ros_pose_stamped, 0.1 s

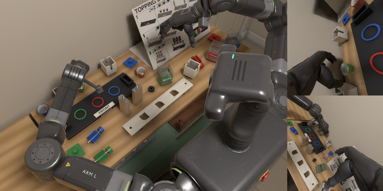R 415 -187 289, 0 0 -100, 89 45 0, 96, tips 15 -12 123, 24 105 124, 6 106 125, -10 40 67, -21 39 60. L 672 133 78, 42 26 -87, -53 85 0, 66, tips 15 -7 124, 24 -87 126, 7 -88 125, -10 -40 66, -21 -39 60. Base. Camera -15 331 905, 43 -36 -83, -65 -76 -1
right_pose: {position: {x: 0.4146, y: -0.1869, z: 0.2892}, orientation: {x: 0.523, y: 0.853, z: -0.001, w: 0.001}}
right_gripper: {position: 0.0960}
right_thumb: {thumb_x: 0.0151, thumb_y: -0.0123, thumb_z: 0.1230}
right_index: {index_x: 0.0237, index_y: 0.1054, index_z: 0.1243}
right_middle: {middle_x: 0.0061, middle_y: 0.1063, middle_z: 0.1253}
right_ring: {ring_x: -0.0100, ring_y: 0.0401, ring_z: 0.0666}
right_little: {little_x: -0.0211, little_y: 0.0387, little_z: 0.0595}
left_pose: {position: {x: 0.6717, y: 0.1333, z: 0.0776}, orientation: {x: -0.266, y: 0.929, z: 0.072, w: 0.247}}
left_gripper: {position: 0.0658}
left_thumb: {thumb_x: 0.0151, thumb_y: -0.0065, thumb_z: 0.1244}
left_index: {index_x: 0.0236, index_y: -0.0870, index_z: 0.1257}
left_middle: {middle_x: 0.0068, middle_y: -0.0877, middle_z: 0.1253}
left_ring: {ring_x: -0.0099, ring_y: -0.0404, ring_z: 0.0661}
left_little: {little_x: -0.0209, little_y: -0.0393, little_z: 0.0599}
base: {forward: 0.0000, left: 0.0000, turn_left: 0.000}

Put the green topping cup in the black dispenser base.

right_pose: {position: {x: 0.4146, y: -0.1871, z: 0.2892}, orientation: {x: 0.523, y: 0.852, z: -0.001, w: 0.002}}
right_thumb: {thumb_x: 0.0149, thumb_y: -0.0120, thumb_z: 0.1231}
right_middle: {middle_x: 0.0054, middle_y: 0.1063, middle_z: 0.1253}
right_ring: {ring_x: -0.0102, ring_y: 0.0405, ring_z: 0.0663}
right_little: {little_x: -0.0208, little_y: 0.0387, little_z: 0.0595}
left_pose: {position: {x: 0.6717, y: 0.1329, z: 0.0755}, orientation: {x: -0.267, y: 0.929, z: 0.071, w: 0.247}}
left_gripper: {position: 0.0659}
left_thumb: {thumb_x: 0.0152, thumb_y: -0.0063, thumb_z: 0.1244}
left_index: {index_x: 0.0237, index_y: -0.0868, index_z: 0.1257}
left_middle: {middle_x: 0.0063, middle_y: -0.0882, middle_z: 0.1253}
left_ring: {ring_x: -0.0100, ring_y: -0.0408, ring_z: 0.0661}
left_little: {little_x: -0.0206, little_y: -0.0392, little_z: 0.0600}
base: {forward: 0.0000, left: -0.0001, turn_left: 0.000}
